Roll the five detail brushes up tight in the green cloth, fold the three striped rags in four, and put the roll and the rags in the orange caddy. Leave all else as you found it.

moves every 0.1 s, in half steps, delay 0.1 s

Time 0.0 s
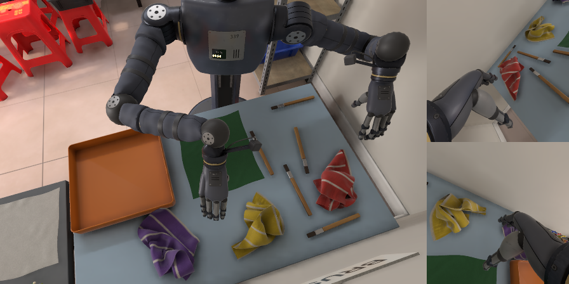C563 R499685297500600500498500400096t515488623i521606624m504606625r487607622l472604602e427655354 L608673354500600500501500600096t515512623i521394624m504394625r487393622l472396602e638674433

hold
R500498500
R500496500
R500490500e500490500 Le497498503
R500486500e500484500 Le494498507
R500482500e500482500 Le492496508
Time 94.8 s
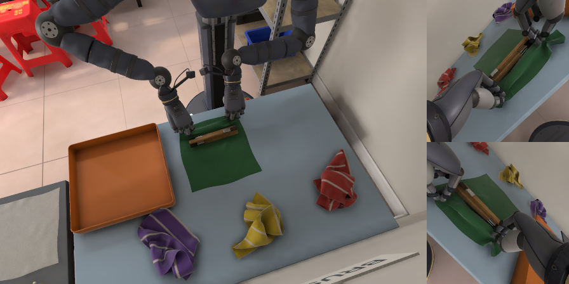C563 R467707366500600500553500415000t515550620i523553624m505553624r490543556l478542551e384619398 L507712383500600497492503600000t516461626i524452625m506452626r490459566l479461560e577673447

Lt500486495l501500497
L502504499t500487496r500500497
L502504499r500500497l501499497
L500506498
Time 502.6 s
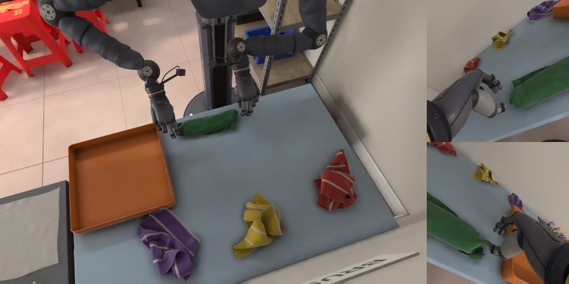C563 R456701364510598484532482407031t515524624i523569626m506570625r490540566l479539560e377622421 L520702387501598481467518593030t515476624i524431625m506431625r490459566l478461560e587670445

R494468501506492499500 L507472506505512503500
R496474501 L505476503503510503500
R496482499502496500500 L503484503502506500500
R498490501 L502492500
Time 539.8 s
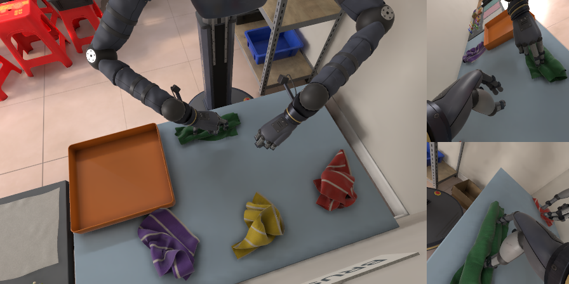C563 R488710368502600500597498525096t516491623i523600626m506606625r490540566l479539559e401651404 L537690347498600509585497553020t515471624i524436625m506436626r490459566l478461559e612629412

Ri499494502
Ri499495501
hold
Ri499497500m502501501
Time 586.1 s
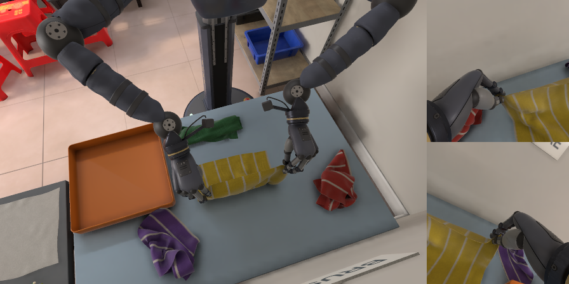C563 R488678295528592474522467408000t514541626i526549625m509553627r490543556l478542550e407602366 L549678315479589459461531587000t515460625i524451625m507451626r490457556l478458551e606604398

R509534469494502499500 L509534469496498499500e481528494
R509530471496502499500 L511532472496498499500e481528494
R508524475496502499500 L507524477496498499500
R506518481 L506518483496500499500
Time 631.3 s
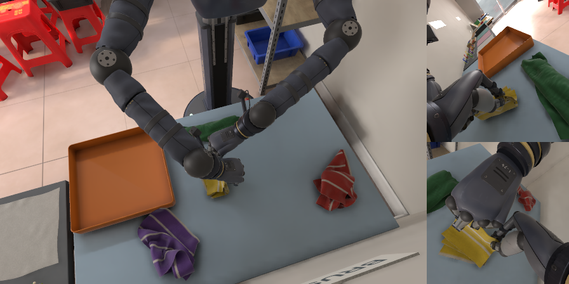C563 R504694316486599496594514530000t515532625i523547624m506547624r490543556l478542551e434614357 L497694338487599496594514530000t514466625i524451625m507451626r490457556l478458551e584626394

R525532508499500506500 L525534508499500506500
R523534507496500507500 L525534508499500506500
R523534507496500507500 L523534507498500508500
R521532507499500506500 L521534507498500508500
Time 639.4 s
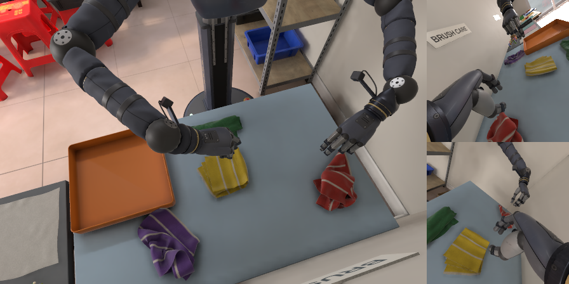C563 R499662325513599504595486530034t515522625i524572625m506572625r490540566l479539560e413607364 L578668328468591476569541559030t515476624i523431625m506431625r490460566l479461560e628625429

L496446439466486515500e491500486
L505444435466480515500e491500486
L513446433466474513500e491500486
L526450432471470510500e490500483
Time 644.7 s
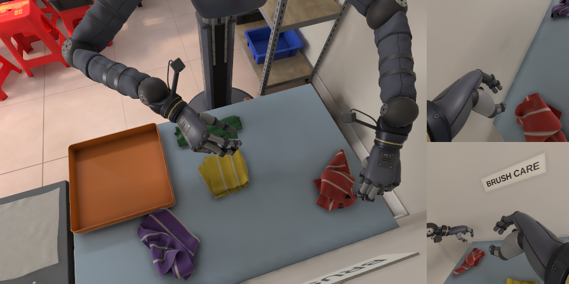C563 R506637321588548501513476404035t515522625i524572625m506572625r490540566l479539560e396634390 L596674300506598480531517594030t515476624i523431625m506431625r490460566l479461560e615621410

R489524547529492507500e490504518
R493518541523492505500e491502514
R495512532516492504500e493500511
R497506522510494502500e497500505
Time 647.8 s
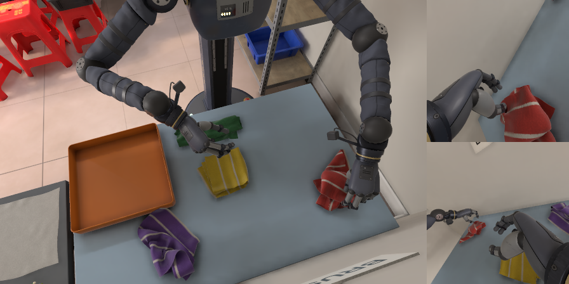C563 R504664334585550518521500402035t515522625i524572625m506572625r490540566l479539560e393656395 L596696300507598479525519595033t514477624i523429625m506429625r490460566l479461560e615643410

L498514491495480503500
L498514491495482503500
L497514493496486501500
L497516495498490501500
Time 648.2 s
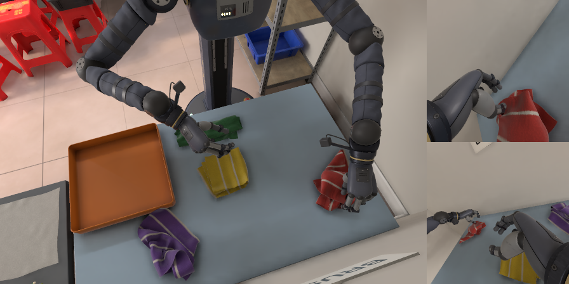C563 R503664334585550518521500402035t515522625i524572625m506572625r490540566l479539560e393656395 L596699298507597477511523597033t514477624i523429625m506429625r490460566l479461560e613646410

L499518498
L502518499
L502516499
L500516500
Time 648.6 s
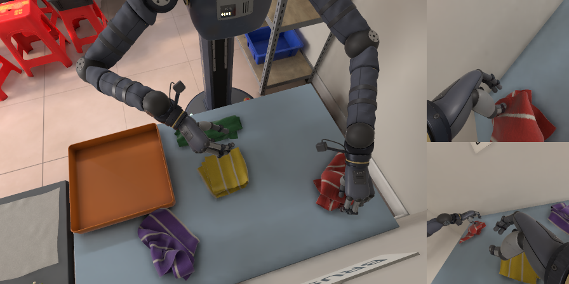C563 R503664334585550518521500402035t515522625i524572625m506572625r490540566l479539560e393656395 L596702297508597476506524597033t514477624i523429625m506429625r490460566l479461560e611648409

L500516500
L500514498
L500512498
L500508500t501500500
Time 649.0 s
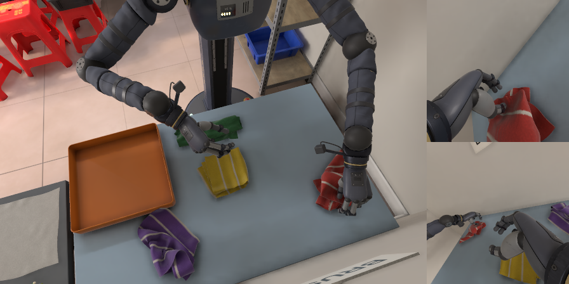C563 R504664334585550518521500402035t515522625i524572625m506572625r490540566l479539560e393656395 L596705297508597476506524597033t514477624i523429625m506429625r490460566l479461560e610649409

L500504500
L500502500
Lt500501500
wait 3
L500502500t500501501
L500504498504500501500
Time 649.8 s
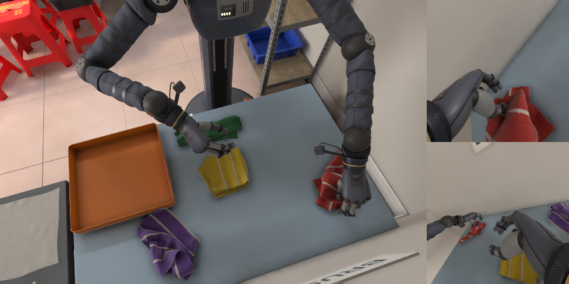C563 R503664334585550518521500402035t515522625i524572625m506572625r490540566l479539560e393656395 L596707297508597476506524597034t515478624i523429625m506429625r490460566l479461560e609650409

L500504498506502501500
L499504496506502501500
L499506498506502501500
L500506498506502501500
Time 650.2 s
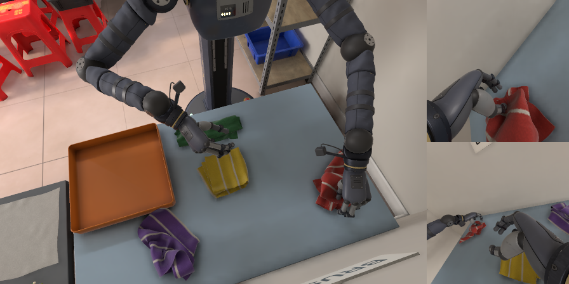C563 R503664334585550518521500402035t515522625i524572625m506572625r490540566l479539560e393656395 L595708296507598479507520598034t515478625i523429625m506429625r490460566l479461560e608649407

L500506498506502501500t500499499
L500506498506502501500
L500504498
L500502498502500500500
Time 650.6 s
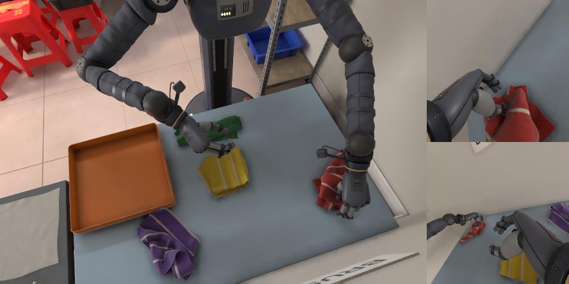C563 R504664334585550518521500402035t515522625i524572625m506572625r490540566l479539560e393656395 L595709296505599484508516598034t515478624i523429625m506429625r490460566l479461560e605648405

hold
hold
hold
L500500500502502500500
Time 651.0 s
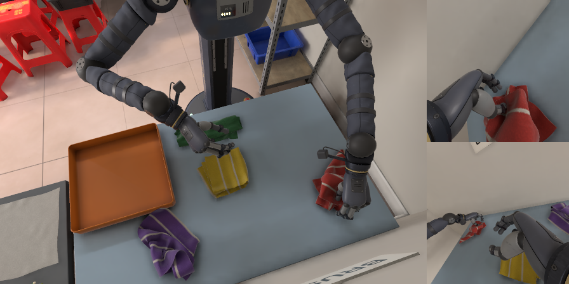C563 R504664334585550518521500402035t515522625i524572625m506572625r490540566l479539560e393656395 L595709296505599485508515599033t515478624i523429625m506429625r490460566l479461560e605648404

L500502500504504501500
L499502498506506501500
L499502498508508502500
L499500498508510502500t500501501
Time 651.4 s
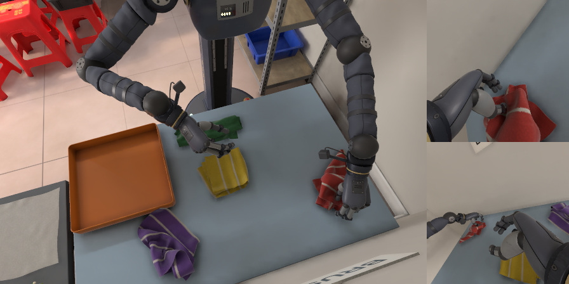C563 R504664334585550518521500402035t515522625i524572625m506572625r490540566l479539560e393656395 L595710296504599488512511599033t515477624i523429625m506429625r490460566l479461560e603648403

L498502500508512502500t500497500i500503500m500504500
L500502500508510502500t500496500i500504500m500505500
L500502500508508502500t500495500i500504500
L500500502t500496500i500504500m500505500
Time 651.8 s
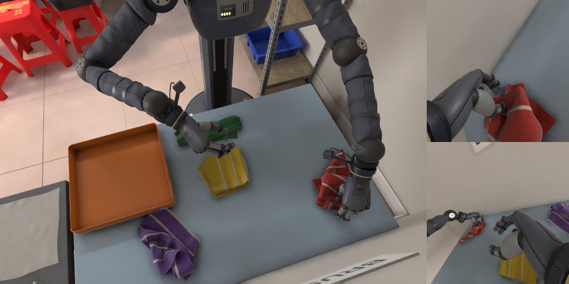C563 R504664334585550518521500402035t515522625i524572625m506572625r490540566l479539560e393656395 L595710296502600494519506598028t515475624i523432625m506433625r490460566l479461560e599646400

L499500504t500496500i500504500m500505500
L503500507500500500500t500496500i500504500m500505500
L503500507t500496500i500504500m500505500
L501500506t500496500i500504500m500505500
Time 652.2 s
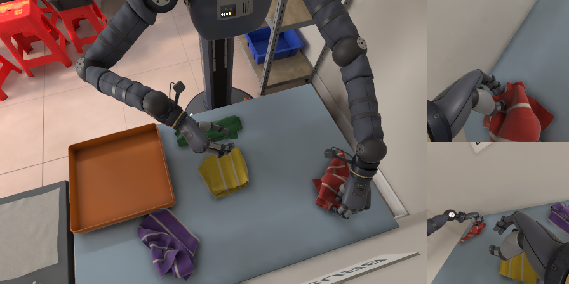C563 R504664334585550518521500402035t515522625i524572625m506572625r490540566l479539560e393656395 L595710297502600495520505598018t515470624i523437625m506439625r490460566l479461560e598646399

Lt500496500i500504500m500505500
L501500504t500496500i500504500m500505500
L501500506t500495500i500504500m500505500
L503500507t500495500i500505500m500505500
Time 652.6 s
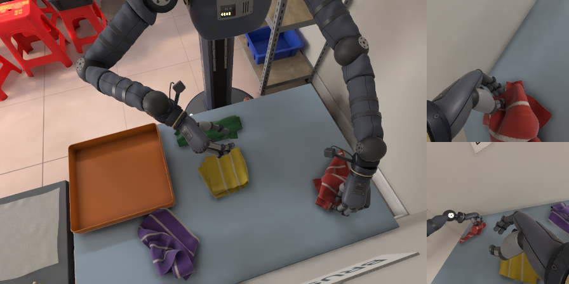C563 R503664334585550518521500402035t515522625i524572625m506572625r490540566l479539560e393656395 L595710298501600495520505598008t515466624i524441625m506444626r490460566l479461560e600646401

L501500504t500495500i500505500m500506500
L501500504t500495500i500505500m500506500
L501500504t500494500i500505500m500506499
L501500504t500493500i500506500
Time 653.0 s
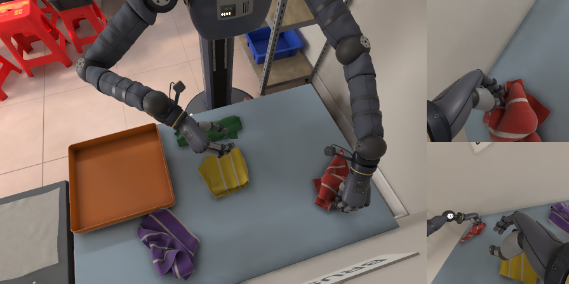C563 R503664334585550518521500402035t515522625i524572625m506572625r490540566l479539560e393656395 L595710299501600495520505598000t515462625i524447626m506449627r490460566l479461560e602647402

Lt500492499i500506499
L501500502t500494498i499503499
Lt500488495i498505498m499508496r500500498l500500499e502494499
Lt501482493i497507497m499511494r500500497l500500497
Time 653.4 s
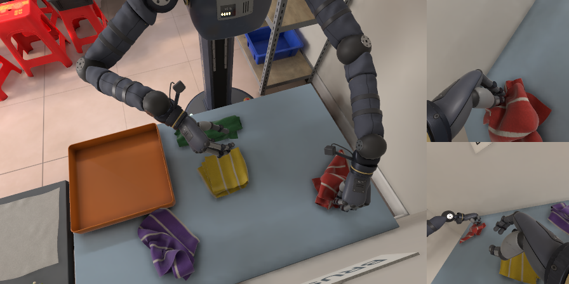C563 R503664334585550518521500402035t515522625i524572625m506572625r490540566l479539560e393656395 L596710299501600495520504598000t516461626i524450626m506449627r490460566l479461559e603647403

Lt501480492i498507497l501500497
Lt501480493m499510495r500500497
Lr500500497l501499497
hold
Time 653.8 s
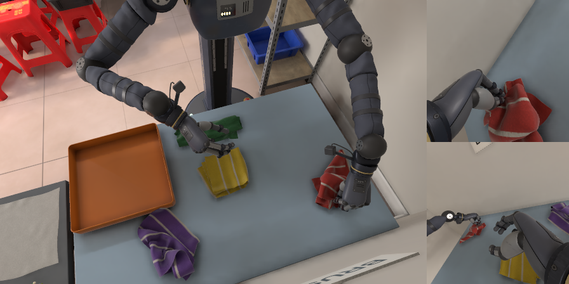C563 R503664334585550518521500402035t515522625i524572625m506572625r490540566l479539560e393656395 L596710299501600495520504598000t515462625i523453625m506451626r490460562l479461556e603646402

Lr500500497
Lr500500497l500500498
Ll500500498
L500498502r500499498l500500498
L500492502498498500500l500499498
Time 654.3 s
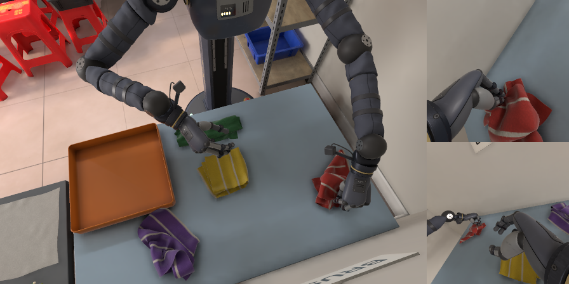C563 R504664334585550518521500402035t515522625i524572625m506572625r490540566l479539560e393656395 L596710299501600495520504598000t515461625i523453625m505452626r491460559l479460553e603646402

L499484504494498499500r499499498
L499478506492496498500r499499499
L498470510490494498500l500499499
L497464512488492497500r500498499
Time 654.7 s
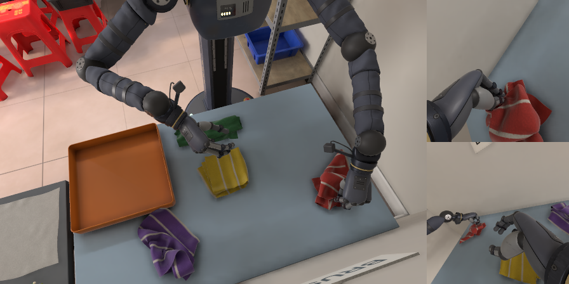C563 R504664334585550518521500402035t515522625i524572625m506572625r490540566l479539560e393656395 L595707300502600492519508598000t515461625i523453625m505453626r490459557l479459551e607646405

L495462513486492497500
L493462513484490498500
L493462513484490498500
L493462515486488499500e525496524
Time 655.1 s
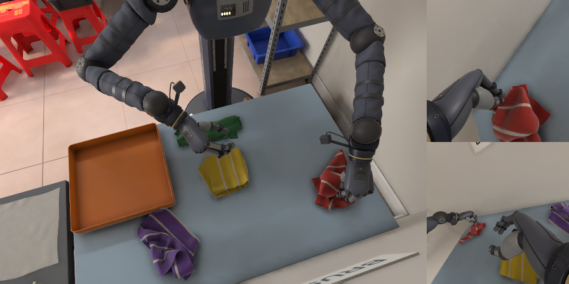C563 R504664334585550518521500402035t515522625i524572625m506572625r490540566l479539560e393656395 L594699302505598482512518598000t515461625i523453625m505453626r490457556l478458551e615645411

L491462514486488499500
L491464514486488499500
L491468512485488501500
L493472511488490499500
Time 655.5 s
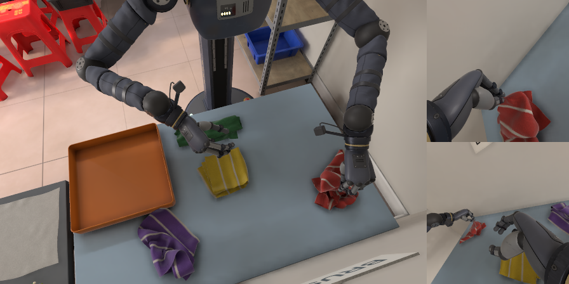C563 R503664334585550518521500402035t515522625i524572625m506572625r490540566l479539560e393656395 L593690305509595471504528596000t515461625i523453625m505453626r490457556l478458550e620645417

L494478507490494500500
L495484505494496501500
L497492503
hold
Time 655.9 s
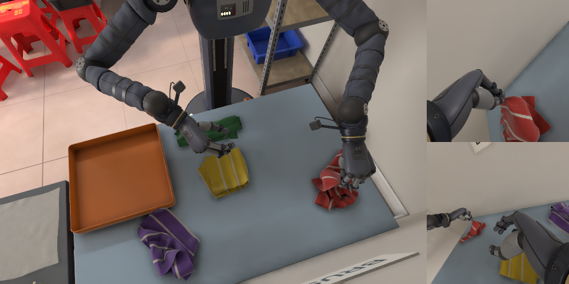C563 R504664334585550518521500402035t515522625i524572625m506572625r490540566l479539560e393656395 L591685306510593465499536593000t515461625i523453624m505453626r490457556l478458550e621647419

hold
L500500500498500500500
L500498500
L500494502500498500500
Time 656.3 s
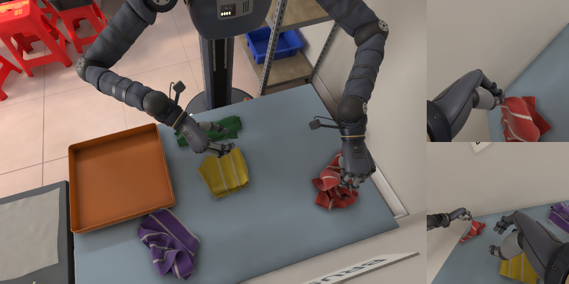C563 R504664334585550518521500402035t515522625i524572625m506572625r490540566l479539560e393656395 L591685306510593464499536593000t515461625i523453624m505453626r490457556l478458550e621647419

L499490504
L498482508498498500500
L498474510498496500500
L497464512498494501500
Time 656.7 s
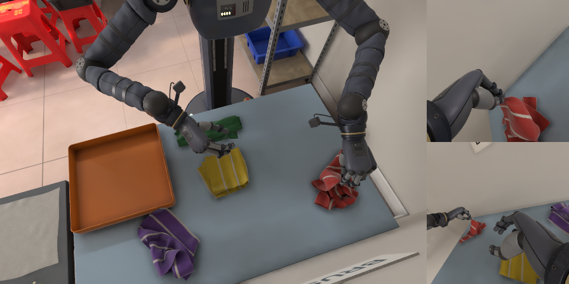C563 R504664334585550518521500402035t515522625i524572625m506572625r490540566l479539560e393656395 L591682307511592463497537593000t515461625i523453624m505453626r490457556l478458550e622647420

L495456513496492501500
L494450517496492501500
L494446519496492501500e512482503
L491446521496492501500e512480503
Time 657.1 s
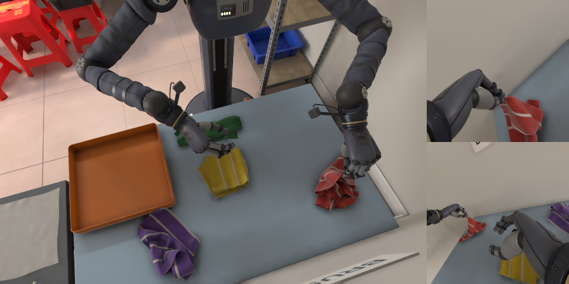C563 R504664334585550518521500402035t515522625i524572625m506572625r490540566l479539560e393656395 L590672311512591461492540591000t515461625i523453624m505453626r490457556l478458550e623646421

L487448522497492503500
L482450523497492503500
L480452524498494501500
L476456525500494502500
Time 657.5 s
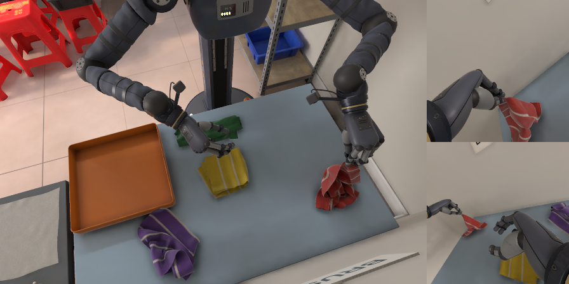C563 R504664334585550518521500402035t515522625i524572625m506572625r490540566l479539560e393656395 L587661315513591460485542590000t515461625i523453624m505453626r490457556l478458550e625642421

L471458528499494504500
L469458530500494502500
L469458530500494502500
L469460530500494502500e493484484
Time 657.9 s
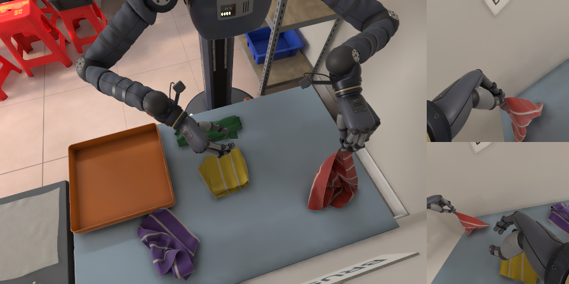C563 R504664334585550518521500402035t515522625i524572625m506572625r490540566l479539560e393656395 L581652322513590459481543588000t515461625i523453624m505453626r490457556l478458550e625640420

L469460530500494502500e495482485
L471462528500494502500e490484481
L474466525499494504500e490488483
L477472521
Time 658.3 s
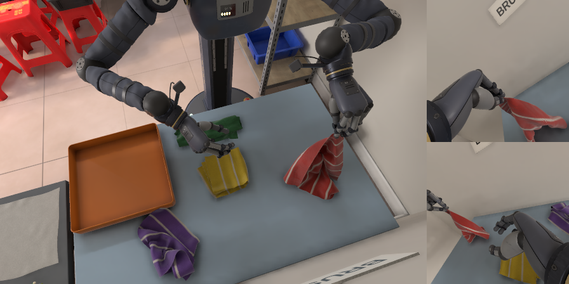C563 R504664334585550518521500402035t515522625i524572625m506572625r490540566l479539560e393656395 L574643328513590459476543587000t515461625i523453625m505453626r490457556l478458550e623637417

L482478516501496502500
L489484512
L492490506500498500500
L495496503
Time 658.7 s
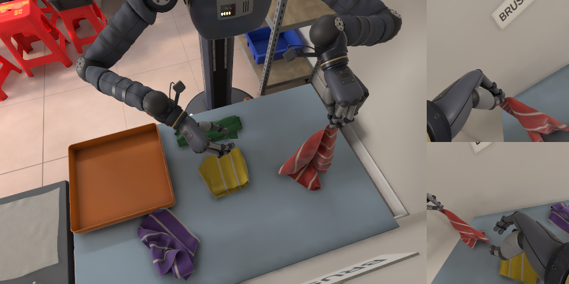C563 R503664334585550518521500402035t515522625i524572625m506572625r490540566l479539560e393656395 L571639331513591460473542587000t515461625i523453625m505453626r490457556l478458550e622635414

hold
hold
hold
hold
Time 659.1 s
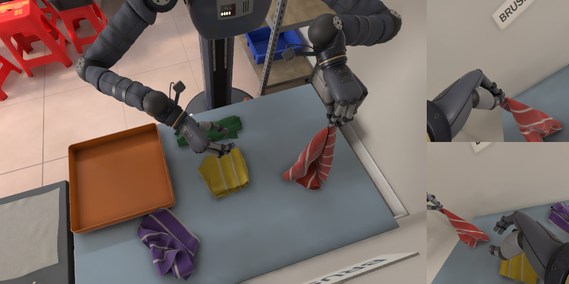C563 R504664334585550518521500402035t515522625i524572625m506572625r490540566l479539560e393656395 L570639331513591460473543586000t515461625i523453625m505453626r490457556l478458550e621635413

R500494500 L502494500
R500482500e502484499 L502482500e502480500
R500466500e502466499 L500466500e502464500
R502454500e500456498 L500452502e500454500
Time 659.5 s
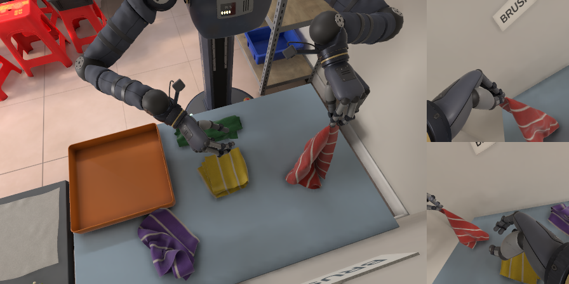C563 R504661334585550518521500402035t515522625i524572625m506572625r490540566l479539560e393655395 L571636331513591460473542586000t515461625i523453625m505453626r490457556l478458550e621633413

R500446502e501454496 L500444502e499452498
R500452502e500456498 L500452500e499456498
R500460500e500460500 L500460500e500460500
R500462500e502462500 L500462500e500462500
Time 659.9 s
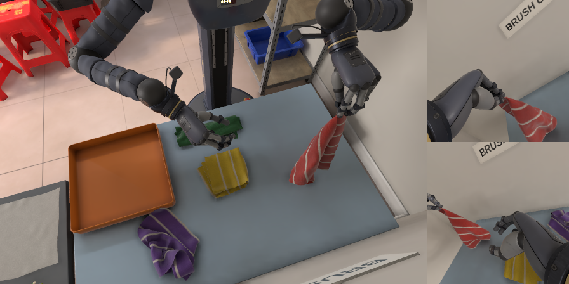C563 R504650334585550518521500402035t515522625i524572625m506572625r490540566l479539560e393645395 L570625331513591460473542586000t515461625i523453625m505453626r490457556l478458550e621623413

R500460500e500460500 L500460500e500460500
R500466500e500462500 L500466502e501462502
R500480500e501470502 L500480502e501474504
hold
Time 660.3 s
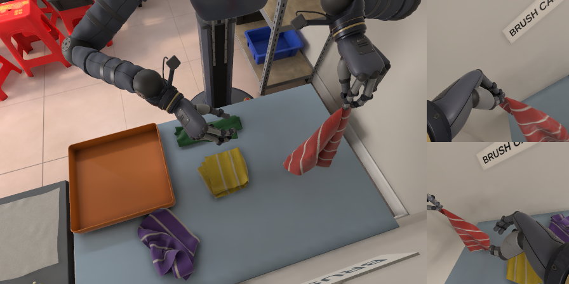C563 R504643334585550518521499402035t515522625i524572625m506572625r490540566l479539560e393636395 L570617331513590460473543586000t515461625i523453625m505453626r490457556l478458550e621615413

hold
hold
R500498500
L500498500
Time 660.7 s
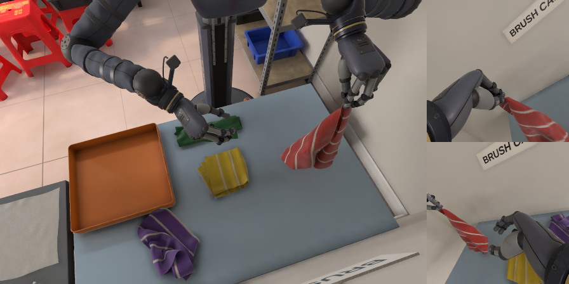C563 R504643334585550518521500402035t515522625i524572625m506572625r490540566l479539560e393635395 L570617331513591460473542586000t515461625i523453625m505453626r490457556l478458550e621614413

hold
hold
hold
hold
